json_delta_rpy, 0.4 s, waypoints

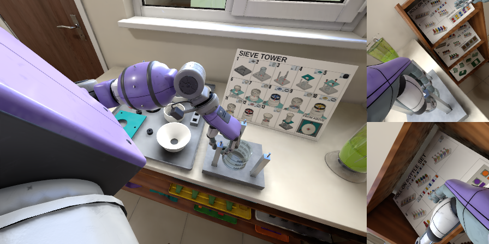R 264 -315 94, 98 21 0, 21 -98 0, 96, tips 15 -12 123, 21 106 124, 4 106 125, -13 107 122. L 390 177 131, 2 -2 -100, -42 91 -2, 12, tips 16 -32 124, 24 -59 125, 7 -58 126, -10 -43 56. Base. Head 50 46. Camera 149 61 499, 45 53 -72, 76 -65 0

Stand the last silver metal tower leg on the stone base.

{"right": {"position": {"x": 0.1, "y": 0.0, "z": 0.0}, "thumb": {"thumb_x": 0.0, "thumb_y": 0.1, "thumb_z": 0.0}, "index": {"index_x": 0.0, "index_y": -0.1, "index_z": 0.0}, "middle": {"middle_x": 0.0, "middle_y": -0.1, "middle_z": 0.0}, "ring": {"ring_x": 0.0, "ring_y": -0.1, "ring_z": 0.0}}, "left": {"rotation": {"roll": 0.0, "pitch": 0.1, "yaw": 0.0}, "grip": 0.18, "thumb": {"thumb_x": 0.0, "thumb_y": 3.1, "thumb_z": 0.1}, "index": {"index_x": -0.4, "index_y": -4.4, "index_z": 0.2}, "middle": {"middle_x": 0.0, "middle_y": -3.5, "middle_z": 0.2}, "ring": {"ring_x": 0.0, "ring_y": -0.1, "ring_z": 0.0}}}
